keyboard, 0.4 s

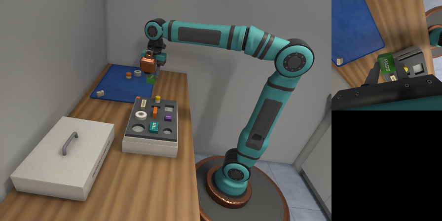R -16 438 948, 0 100 1, 97 1 -23, 39. Base. Camera 1442, 7 55 83, 99 -12 0

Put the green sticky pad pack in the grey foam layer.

> d55 f4 s76 q7 x6
